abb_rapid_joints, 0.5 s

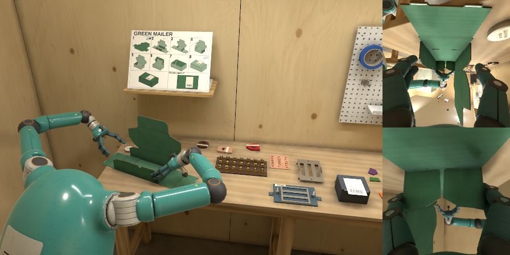R joints 99 72 -68 99 -50 48 33, 551 -67 869, 4 79 -61, -100 2 -3, 126, tips 0 -85 139, 12 69 146, -12 71 146. L joints 107 87 -82 84 -25 68 3, 558 239 903, 0 -81 -59, 100 -1 1, 114, tips 0 67 147, 12 -63 147, -12 -65 147. Torso joints 340. Base. Camera -609 -904 1863, 76 44 -47, 49 -87 -2
T_ROB_R: MoveAbsJ [99.3,72.2,-67.8,98.9,-50.0,47.9,33.0], vmax, fine, tool0;
T_ROB_R: g_MoveTo 126.1;
T_ROB_R: Set_thumb [0.0,-84.6,139.4];
T_ROB_R: Set_index [11.5,68.6,146.0];
T_ROB_R: Set_middle [-11.5,70.6,145.7];
T_ROB_L: MoveAbsJ [107.3,87.5,-82.4,83.8,-24.9,68.3,3.5], vmax, fine, tool0;
T_ROB_L: g_MoveTo 113.8;
T_ROB_L: Set_thumb [0.0,67.1,146.6];
T_ROB_L: Set_index [11.5,-63.1,147.5];
T_ROB_L: Set_middle [-11.5,-64.5,147.3];
Set_torso [340.4];
Set_base [0.0,0.0,0.0];

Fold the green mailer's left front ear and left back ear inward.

T_ROB_R: MoveAbsJ [99.0,71.3,-68.2,97.8,-49.9,48.9,32.1], vmax, fine, tool0;
T_ROB_R: g_MoveTo 121.8;
T_ROB_R: Set_thumb [0.0,-63.0,148.4];
T_ROB_R: Set_index [11.5,42.7,149.9];
T_ROB_R: Set_middle [-11.5,61.2,148.8];
T_ROB_L: MoveAbsJ [103.1,85.1,-82.3,84.5,-20.4,63.8,-0.9], vmax, fine, tool0;
T_ROB_L: g_MoveTo 126.1;
T_ROB_L: Set_thumb [0.0,94.3,133.2];
T_ROB_L: Set_index [11.5,-93.0,134.5];
T_ROB_L: Set_middle [-11.5,-92.9,134.6];
Set_base [0.0,-0.2,0.0];
